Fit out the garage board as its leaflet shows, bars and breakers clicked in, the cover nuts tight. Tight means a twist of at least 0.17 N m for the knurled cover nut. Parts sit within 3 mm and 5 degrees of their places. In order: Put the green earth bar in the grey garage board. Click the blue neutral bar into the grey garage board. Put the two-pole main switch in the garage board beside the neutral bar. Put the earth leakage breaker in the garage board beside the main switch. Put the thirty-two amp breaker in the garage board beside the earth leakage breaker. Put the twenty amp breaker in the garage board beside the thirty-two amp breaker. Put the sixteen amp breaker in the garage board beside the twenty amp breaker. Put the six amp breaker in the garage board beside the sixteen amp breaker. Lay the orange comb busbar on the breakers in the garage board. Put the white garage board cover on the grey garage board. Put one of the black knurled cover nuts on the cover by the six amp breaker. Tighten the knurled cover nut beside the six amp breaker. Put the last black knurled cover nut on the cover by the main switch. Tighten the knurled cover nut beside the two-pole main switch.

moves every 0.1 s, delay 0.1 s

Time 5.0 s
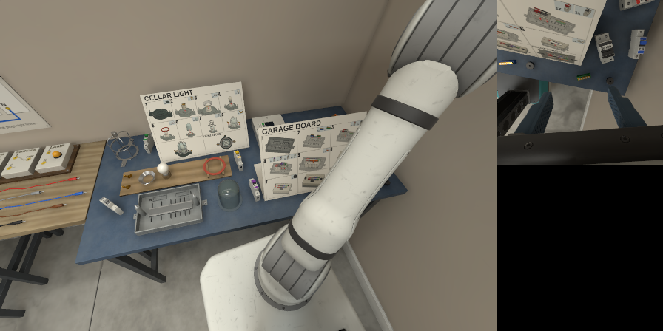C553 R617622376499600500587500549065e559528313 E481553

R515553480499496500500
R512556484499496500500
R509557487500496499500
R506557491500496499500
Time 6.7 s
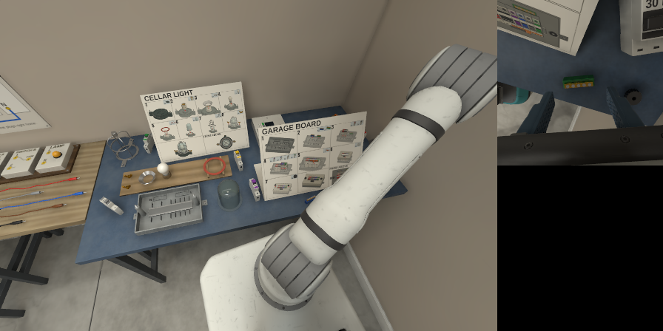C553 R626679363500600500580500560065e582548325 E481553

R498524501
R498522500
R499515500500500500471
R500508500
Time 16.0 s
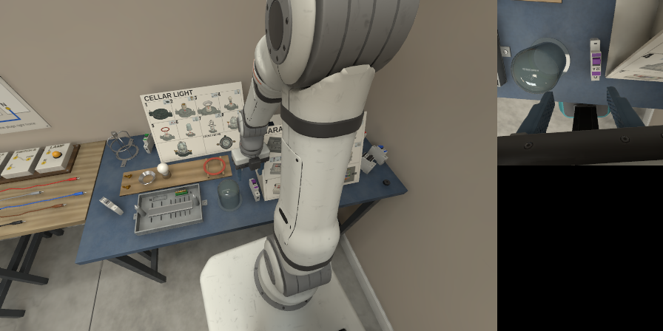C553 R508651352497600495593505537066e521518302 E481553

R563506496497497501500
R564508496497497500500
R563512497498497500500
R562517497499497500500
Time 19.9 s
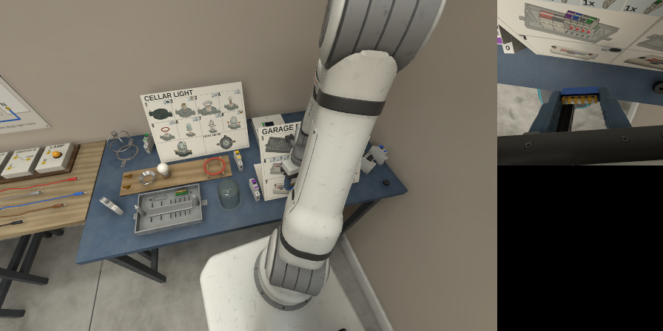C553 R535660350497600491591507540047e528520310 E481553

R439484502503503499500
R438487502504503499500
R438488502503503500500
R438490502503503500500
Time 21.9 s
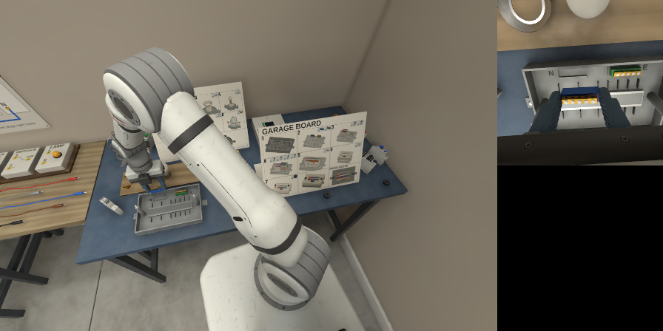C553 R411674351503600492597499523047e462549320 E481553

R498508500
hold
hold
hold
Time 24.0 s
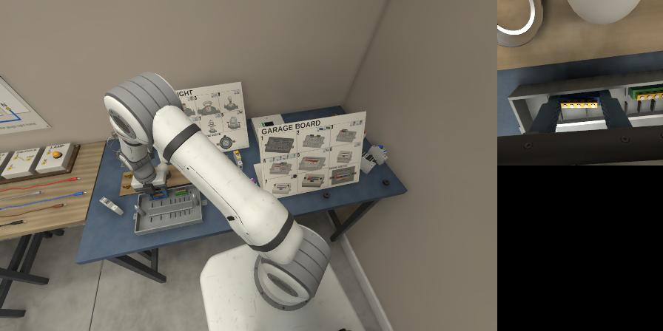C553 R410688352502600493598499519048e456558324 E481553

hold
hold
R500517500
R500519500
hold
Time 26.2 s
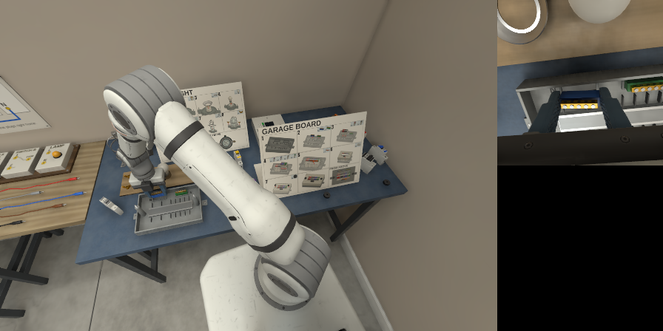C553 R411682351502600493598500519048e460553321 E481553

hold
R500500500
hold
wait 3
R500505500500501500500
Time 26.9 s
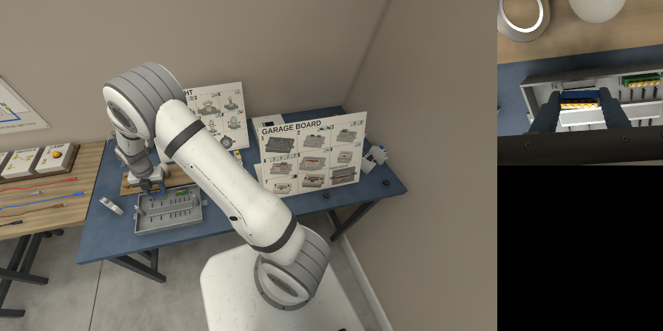C553 R411680351502600492598500519047e460552321 E481553

R499511499
R499513500500501500500
R500511500
R501510500
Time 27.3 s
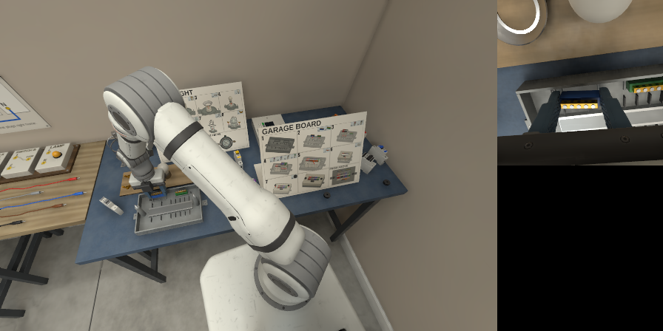C553 R411685351502600492599500517047e459555322 E481553

R500510500
R500510500
R500510500
R500511499
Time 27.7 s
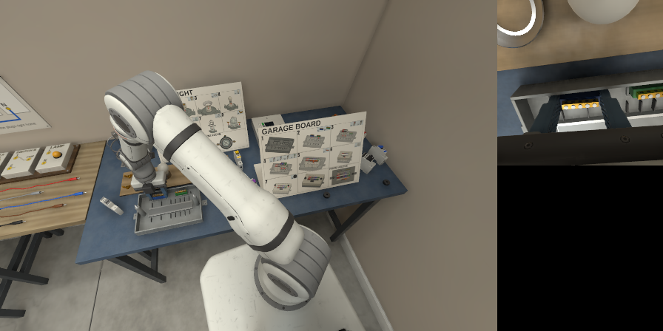C553 R410688352501600493598500518047e456557324 E481553

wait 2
R501513499
R501515499
R501516499
hold
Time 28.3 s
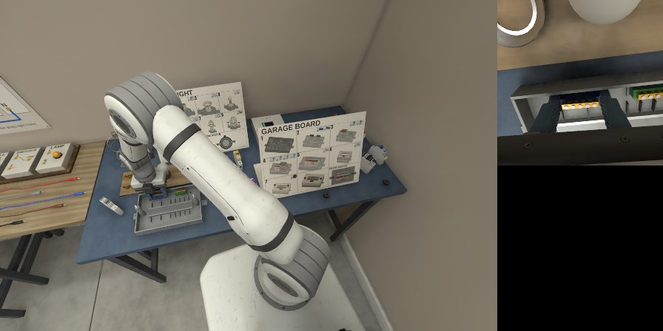C553 R410688352501600493598500518047e456557324 E481553

hold
R501519499
R501521499
hold
R498502501499500501500
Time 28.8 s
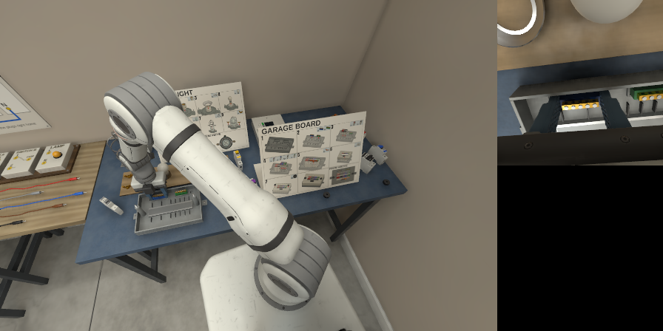C553 R410688352502600493598500519047e456558324 E481553

hold
hold
hold
hold
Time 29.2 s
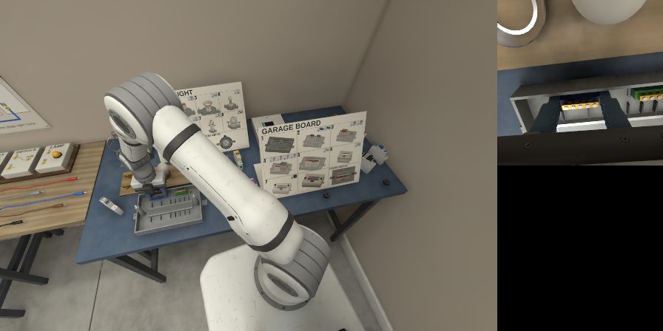C553 R410688352502600492598500519047e457558323 E481553

R500501501501501501500
R500500501501502501500
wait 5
R500500501500502500510
hold
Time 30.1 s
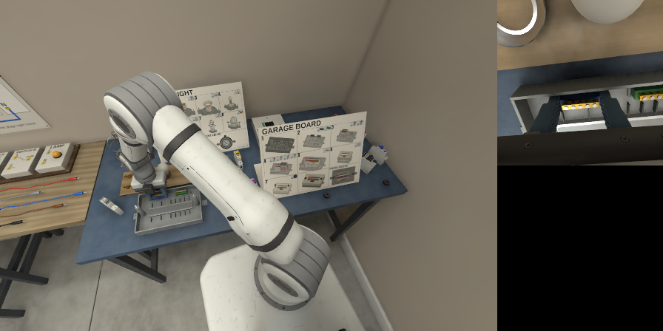C553 R410688351501600493598500519047e457557323 E481553

hold
hold
hold
hold
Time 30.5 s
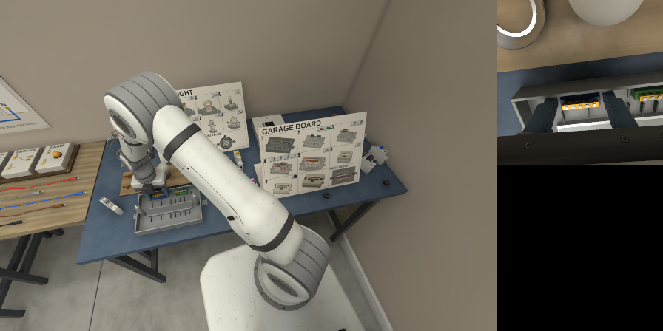C553 R410688352501600493599500517057e457557323 E481553

R500497500501500500500
R500492500502499501500
R500486500504497501500
R500483500506496501500
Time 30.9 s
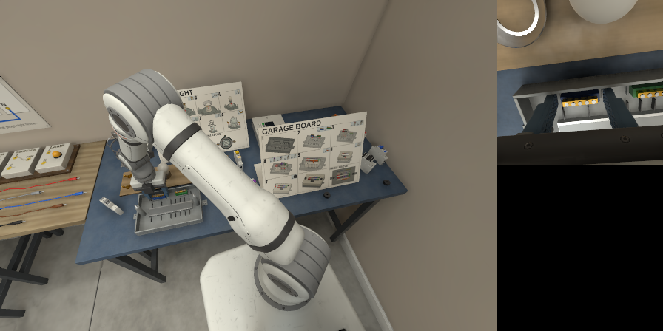C553 R410686352501600495598500518057e458556322 E481553

R500486499505497501460
R499493499502499501460
R500499500500500500460
R500500500500500500463
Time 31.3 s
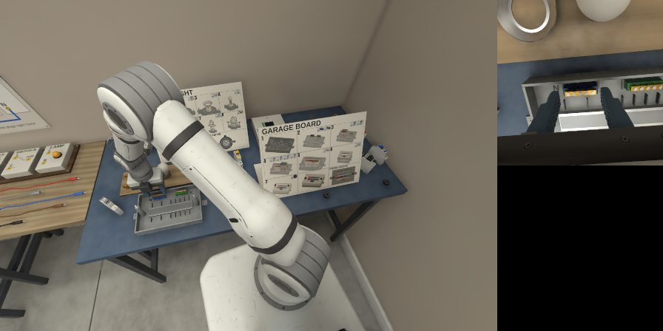C553 R410681351499600500598500522041e460551319 E481553

hold
hold
hold
hold
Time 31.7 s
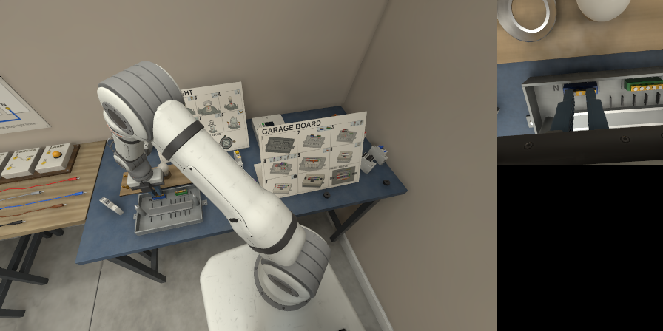C553 R410681351499600501598501522013e460551319 E481553

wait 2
R500503500500500499500
R500506499
R500508499
R501508500499500500500
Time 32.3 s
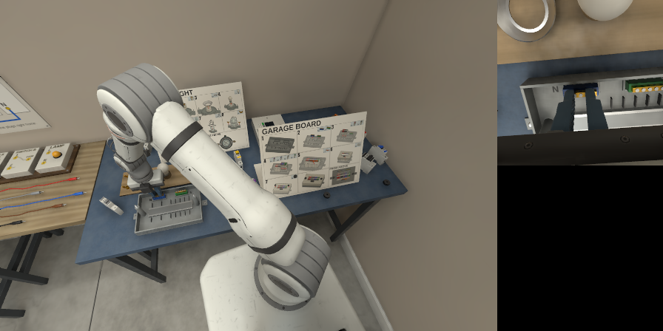C553 R410683351500600501598500522013e459552319 E481553

R501509500
R501513500
R501513500500500499500
hold
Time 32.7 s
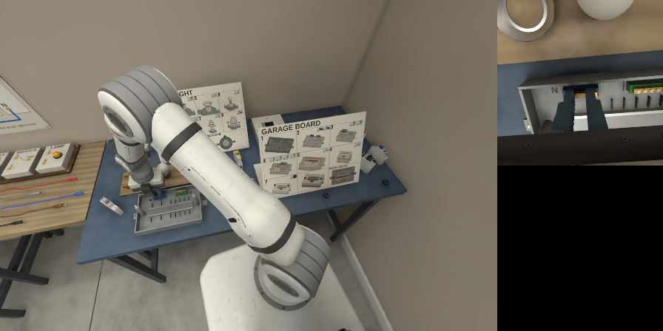C553 R409684352500600500598500522013e458553321 E481553

hold
R501506500
R502498501
R507483504500499500500
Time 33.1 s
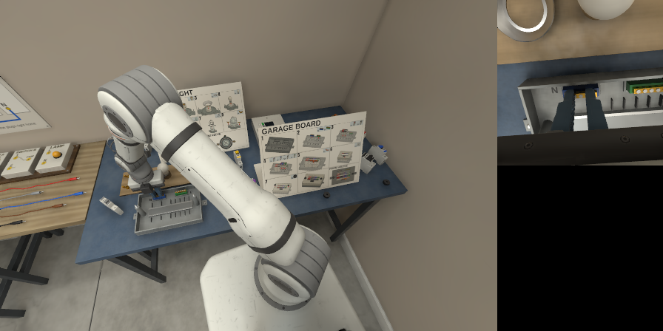C553 R410683351501600500598499522013e458553320 E481553

R515467509
R530463516500498500500
R543467525500497500540
R550472529500497500540
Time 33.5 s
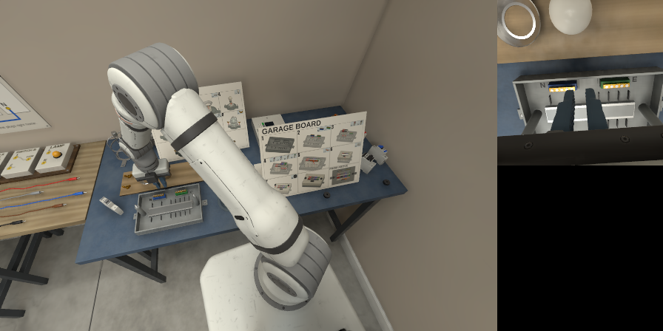C553 R420671357500600500597500524013e467545319 E481553

R552475529500497499540
R552478529500497499540
R553481529500497500539
R555482529500497500500
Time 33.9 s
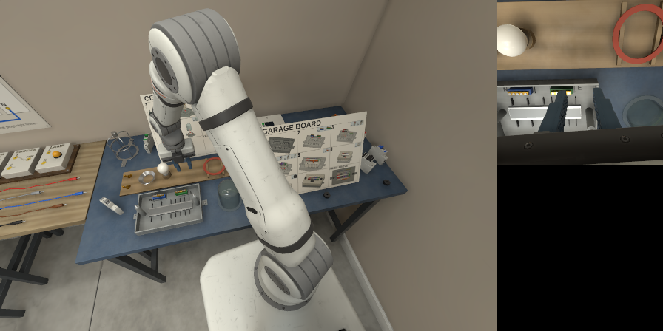C553 R442660370500600500596500529037e483536322 E481553

R555483529500496499500
R555485529500496499500
R555487530500496499500
R556488529500496499500
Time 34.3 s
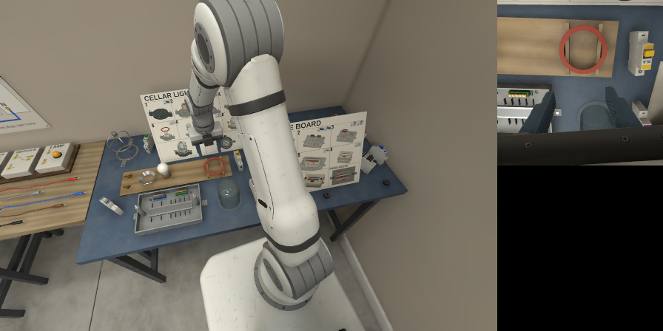C553 R467653382500600499594500534062e497531324 E481553

R556488529501497499500
R557489529501497500500
R557490528500496500500
R557491527500496499500
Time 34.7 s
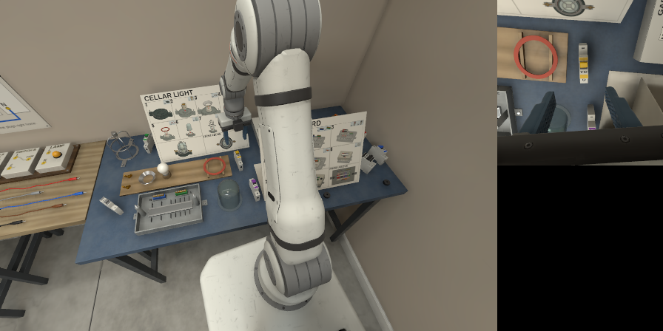C553 R494648396499600499592501540062e512530328 E481553

R558493526501496499500
R559494525501496499500
R560494524500496499500
R560496522500496499500
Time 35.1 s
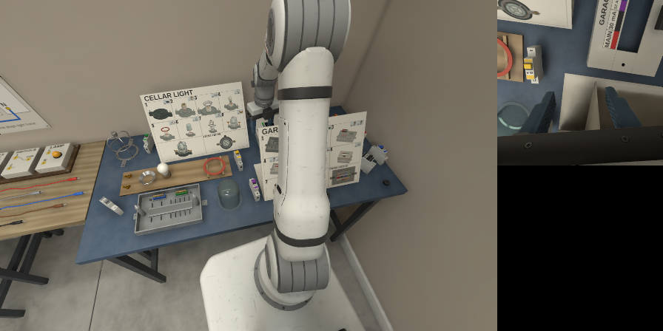C553 R517645406500600500589500545062e520531331 E481553

R560497521500496499500
R560497520500497500500
R560498520501497500500
R561499520501496500500
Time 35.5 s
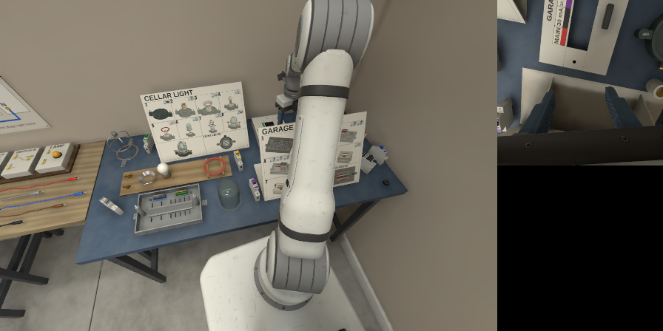C553 R543644415499600499587501549062e531535337 E481553

R561499520501496500500
R560499521502497500500
R559499522503497501500
R559500522503497501500
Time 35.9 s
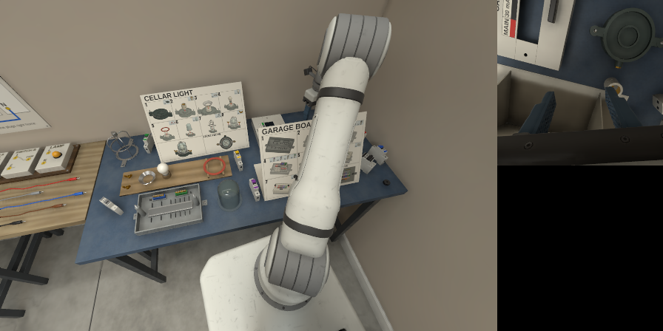C553 R573643425498600502584501555062e548545345 E481553

R560502520502497501500
R561505517502497501500
R561509514503497501500
R561514508502497500500
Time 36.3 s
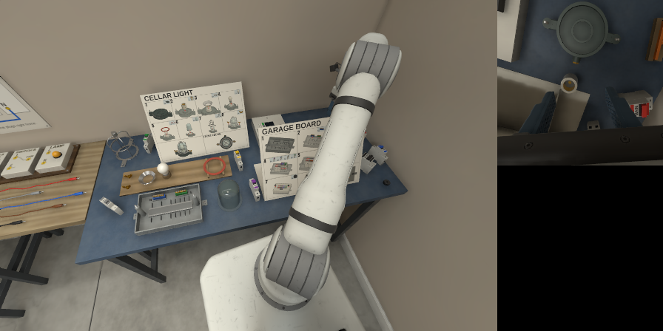C553 R596644432496600504581501558062e559555350 E481553

R560518502501497500500
R557523496501497500500
R553527491
R542529489501498499500
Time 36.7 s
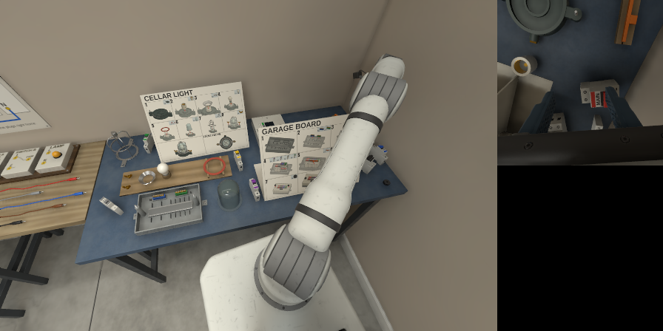C553 R622653432495600506579501562062e574573353 E481553

R530527491
R517521495
R507514498
R501507500
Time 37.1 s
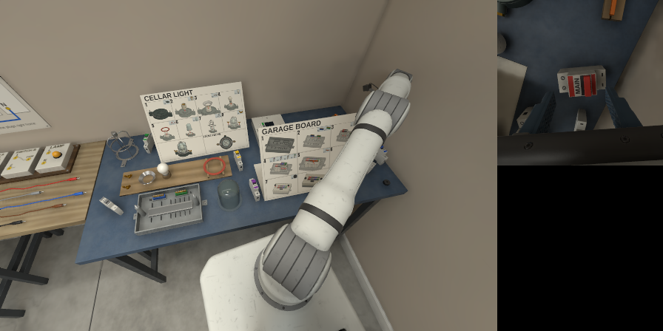C553 R633664429495600506578500563062e582585353 E481553

hold
hold
hold
hold
R500505500
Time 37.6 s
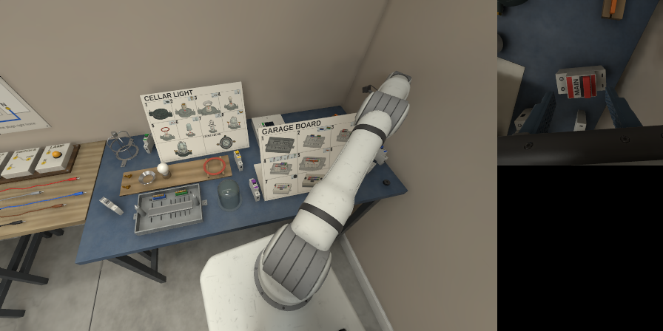C553 R633665429495600506578500563062e582585353 E481553

R500512501
R500521501
R500525502
R500522501
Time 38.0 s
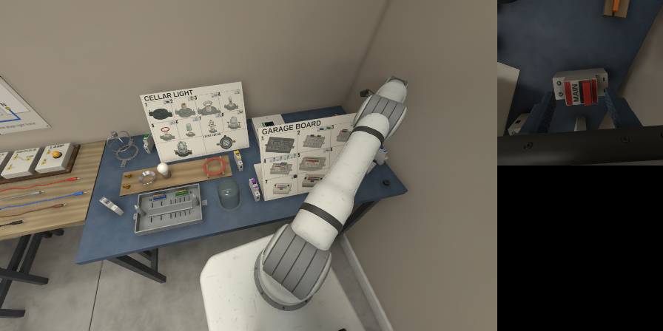C553 R633673430495600506578500563062e583590354 E481553

R500516500500500500471
R500508499
hold
hold
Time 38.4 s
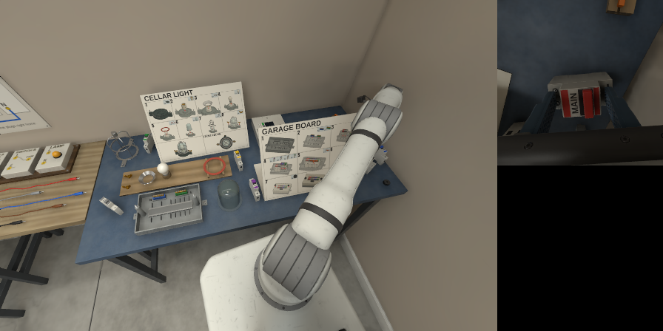C553 R633678430495600506578500563051e583592355 E481553

hold
hold
hold
hold
R500493501
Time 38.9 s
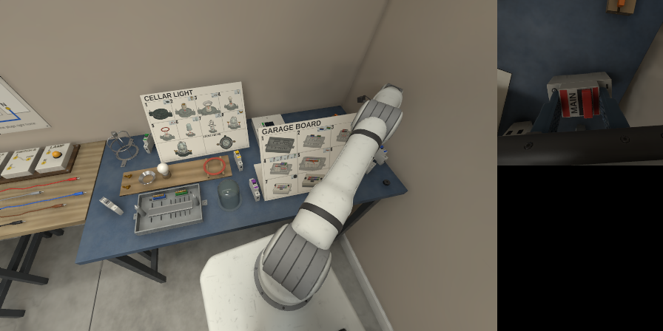C553 R633677430495600506578500563044e583592355 E481553

R499484501
R495470501500502500500
R488459501499505500500
R474454503499507501500
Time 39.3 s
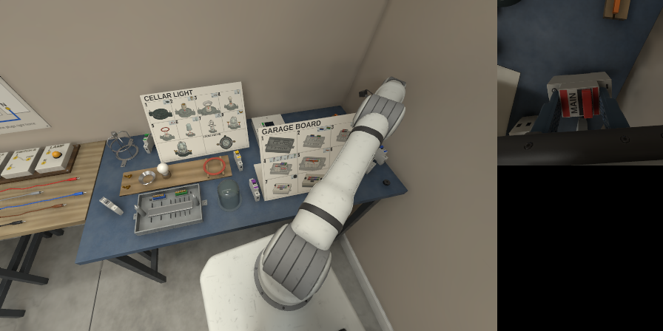C553 R632668430495600506579500561044e582588354 E481553

R461457505500508501500
R450465506499510500500
R443474505498511500500
R439484505498511500500
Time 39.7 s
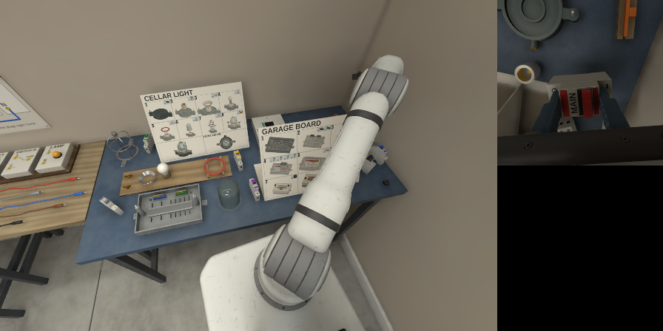C553 R610651433496600505588501548044e568566352 E481553

R438490503498512500500
R437495501498513500500
R437498499498514500500
R437499497498514499500
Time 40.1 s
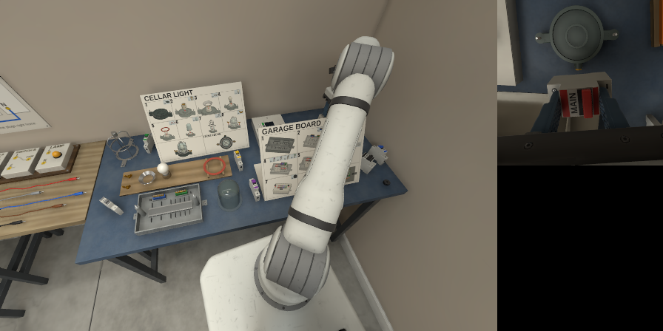C553 R583648433498600503596501530044e553555351 E481553

R438499496498515499500
R438499494498515500500
R438499492498516500500
R438499489498516500500
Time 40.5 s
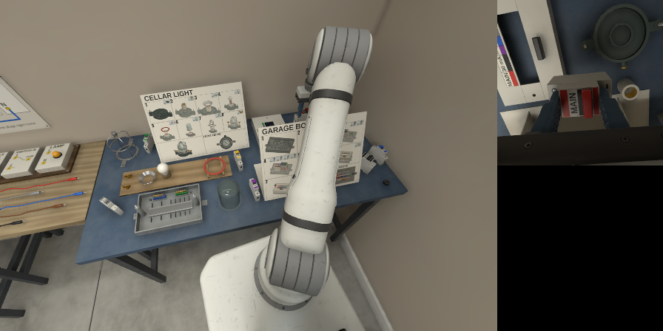C553 R559649431500600501599500510044e543549350 E481553

R438499488499516500500
R439499486500517500500
R440499484500517500500
R440499482500517501500
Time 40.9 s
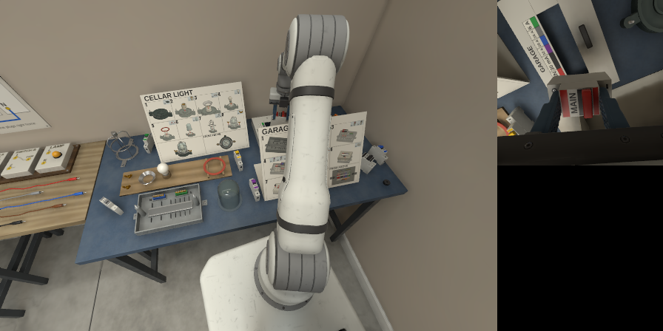C553 R528648425501600500598499482044e526542345 E481553

R441499480500517501500
R442499478500517501500
R442499476500517500500
R443499474499517500500
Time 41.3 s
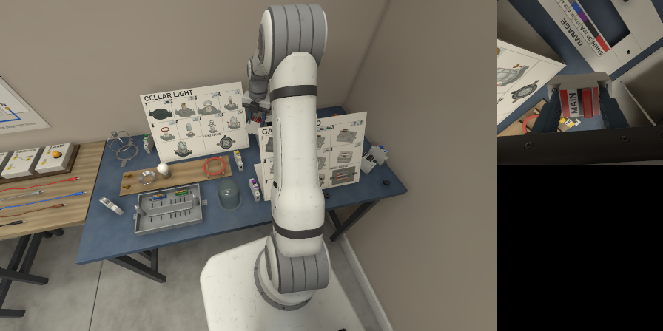C553 R503648415501600500590499457044e515538340 E481553

R444499472500517501500
R445500470500517501500
R446499468500517500500
R447499466500516500500
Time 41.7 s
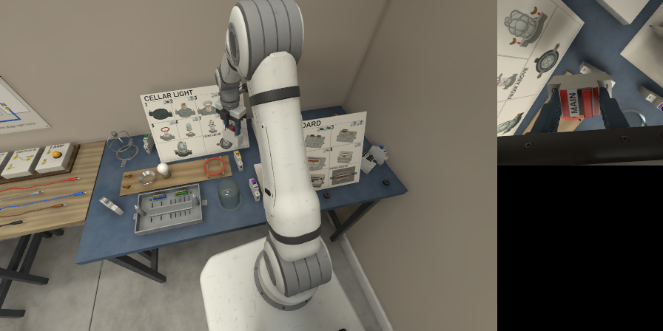C553 R478648402501600500576499435044e504534333 E481553

R449499464500516500500
R450499463500516499500
R451499462500515498500
R453500459500514498500
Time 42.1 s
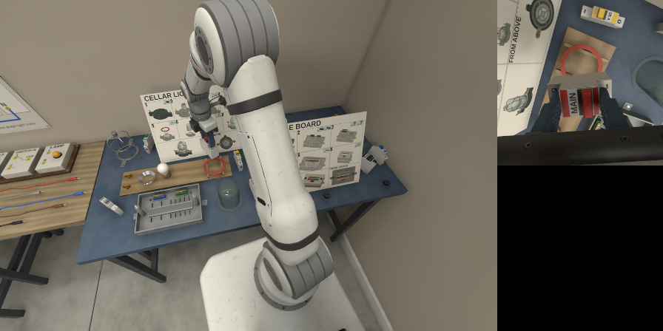C553 R456648386503600501559499419044e494532325 E481553

R454500457501514498500
R455499457501514498500
R455499456501513498500
R457500454501512499500
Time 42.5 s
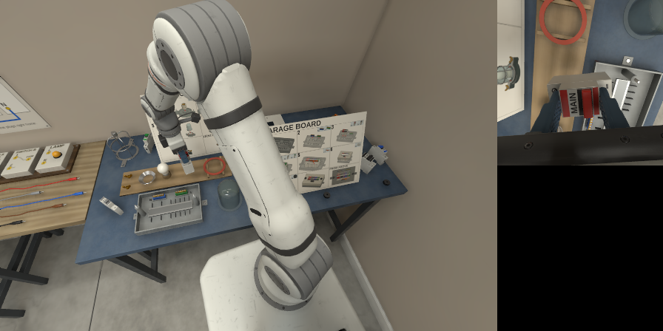C553 R439649369507600501543498410044e486532318 E481553

R458500453501511499500
R460501452500510500500
R462503453500509501500
R468505459500507501500
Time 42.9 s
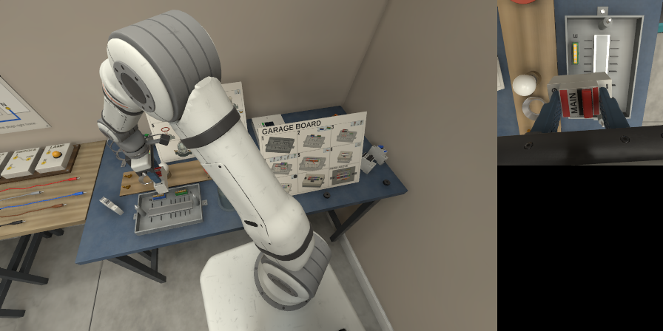C553 R419649346508600502527500404044e475533307 E481553

R475506467500505500500
R485508479500503500500
R493508490
R498505497
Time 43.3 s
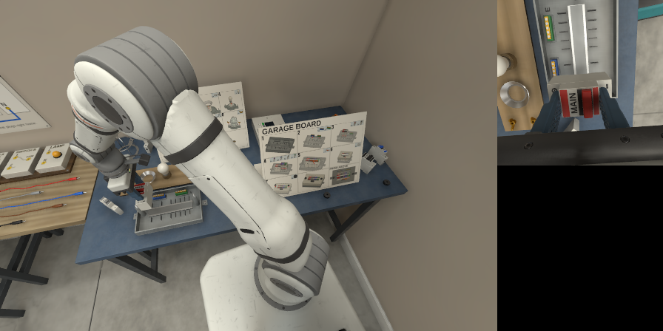C553 R411653336508600502522500402044e470535304 E481553

hold
hold
hold
hold
R501505500
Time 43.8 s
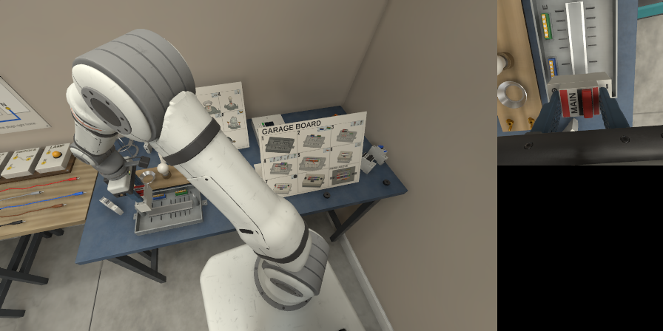C553 R411653336508600502522500402044e470535304 E481553

R501513500
R501524501
R502532501
R502532500
